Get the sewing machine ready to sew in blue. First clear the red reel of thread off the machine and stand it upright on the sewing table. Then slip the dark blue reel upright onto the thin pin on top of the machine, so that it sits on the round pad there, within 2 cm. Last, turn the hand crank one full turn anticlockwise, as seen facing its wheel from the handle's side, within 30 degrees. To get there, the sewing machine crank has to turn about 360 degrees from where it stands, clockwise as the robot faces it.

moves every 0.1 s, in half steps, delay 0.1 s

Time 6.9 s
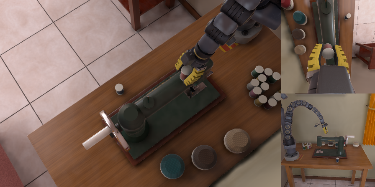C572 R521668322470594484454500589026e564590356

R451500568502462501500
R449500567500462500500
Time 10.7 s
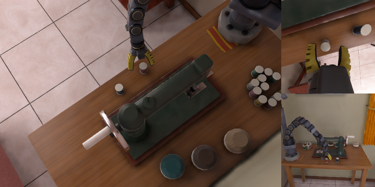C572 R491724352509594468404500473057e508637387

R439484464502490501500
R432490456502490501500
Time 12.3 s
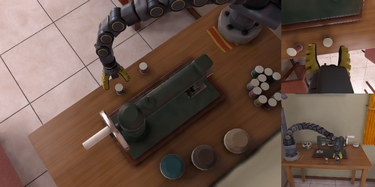C572 R470725334513595471408500460057e503650360

R505536488
R505528491
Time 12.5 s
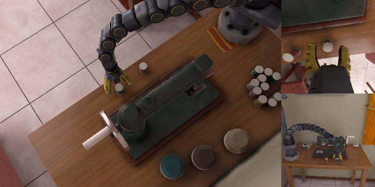C572 R471729333512595472408500460057e503653358

R502520494
R503514497
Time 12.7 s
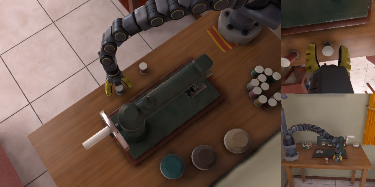C572 R472733332512595471408500460057e503655357

R501508498
hold
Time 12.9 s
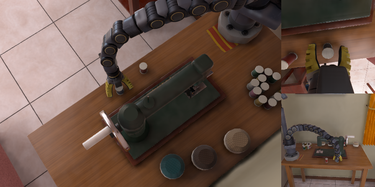C572 R472734331512595471408500461057e503657357

hold
R500500500500500500460
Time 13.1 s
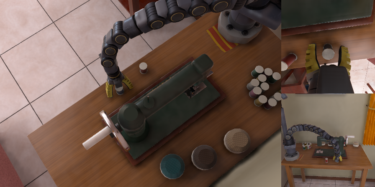C572 R472735331512595471408500461057e503657357

hold
hold
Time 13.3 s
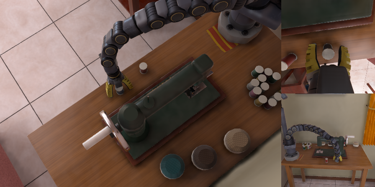C572 R472735331512595471408500461050e503657357

hold
hold
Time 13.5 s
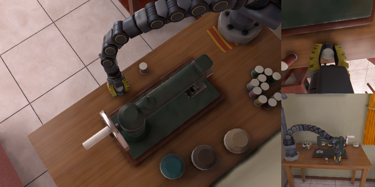C572 R472734331512595471408500461026e503657357

hold
R500492500500500500493
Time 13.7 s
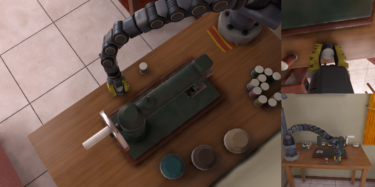C572 R472734331512595471408500461025e503657357

R500480500500500500504
R501460498
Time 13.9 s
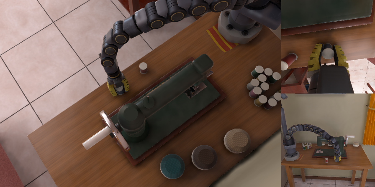C572 R472734331512595471408500461025e503656357

R504440495
R509420489
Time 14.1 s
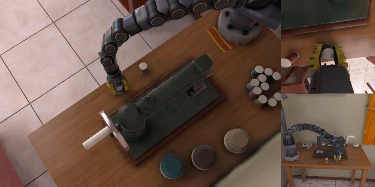C572 R472730331512595471408500461025e503653357

R517408486
R522398480
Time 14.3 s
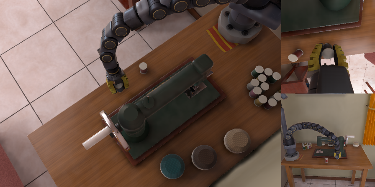C572 R473722330512595471408500461025e504646358

R526398478501500498500
R526396475
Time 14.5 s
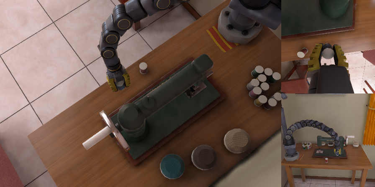C572 R475711328512595471408500460025e507637359

R526394475
R526394475
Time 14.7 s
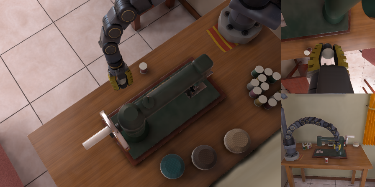C572 R478700325512595472408500460025e510628359

R528396476
R527396473
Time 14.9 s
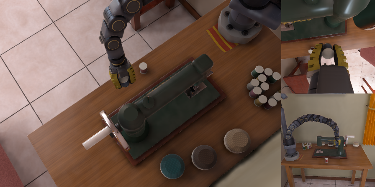C572 R481688323512595472408500461025e513620360

R527398473
R529402472
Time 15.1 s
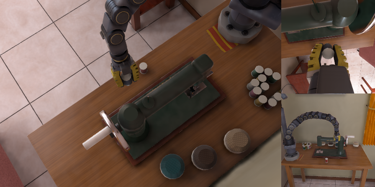C572 R484677320512595472408500460025e516613359

R531410469
R535434461
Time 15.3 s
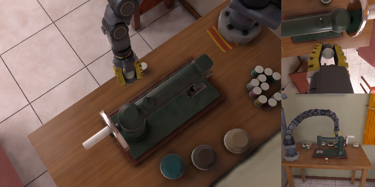C572 R487666317512595472408500460025e520607358

R539456454
R535482451
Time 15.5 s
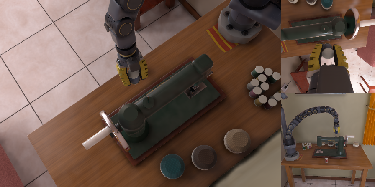C572 R491659313512595472408500460025e523604356

R532504456
R523514470
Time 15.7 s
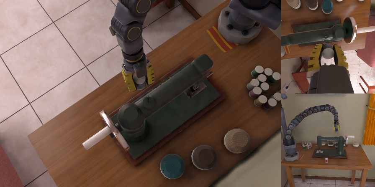C572 R494656308512595472408500461025e525603352

R511514483
R504510493
